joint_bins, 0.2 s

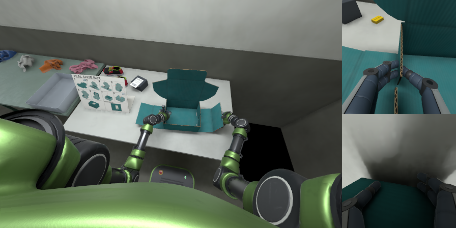R joints 21 4 88 52 -56 141, 576 -269 825, 21 42 -88, -95 -12 -28, 78, tips 0 -49 145, 12 47 147, -12 47 147. L joints -3 -9 100 49 -49 58, 576 143 845, 76 5 -64, 6 -100 0, 0, tips 0 8 145, 12 -7 147, -12 -6 145. Torso joints 659. Base. Camera 98 11 1648, 49 9 -86, 18 -98 0

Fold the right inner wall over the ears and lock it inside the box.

124 123 143 124 129 135 160 128 128 129 128 128 128 128 128 128 128 128 128 128 128 128 0 128 128 128 128 128 128 128 128 128 128 128 128 128
